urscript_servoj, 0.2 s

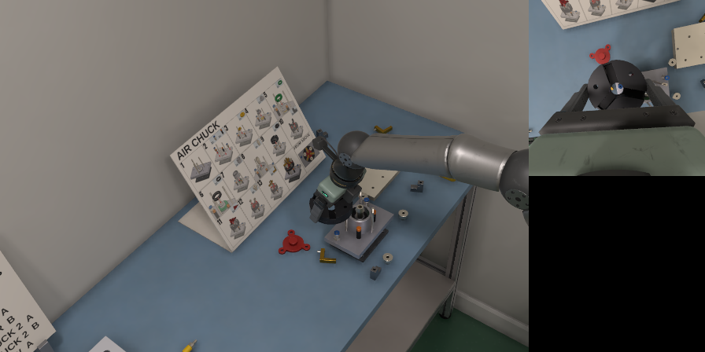R joints -31 31 -14 86 7 46 3, 635 227 173, 32 8 -94, 24 -97 0, 99. Torso joints 494. Base. Camera -197 790 1256, 64 -31 -70, -51 -85 -9
servoj([-0.5474, 0.5330, -0.2424, 1.4937, 0.1206, 0.7951, 0.0440])
rq_move(24)
set_torso([0.494])
set_base([0.000, 0.000, 0.0000])

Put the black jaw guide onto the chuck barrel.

servoj([-0.5190, 0.4742, -0.2783, 1.5554, 0.1129, 0.7874, 0.0733])
rq_move(51)
set_base([0.000, 0.000, 0.0002])
